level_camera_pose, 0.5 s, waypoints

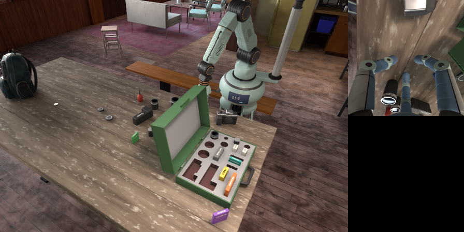R 188 814 1198, 0 100 0, -64 -1 -77, 42, tips 0 -29 147, 25 14 147, -25 14 146. Base. Camera 921, 1 60 80, 100 -1 0
R547704549500600500436499423042t500500500i500500500m500500500 B500500500

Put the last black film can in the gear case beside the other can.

B483429558
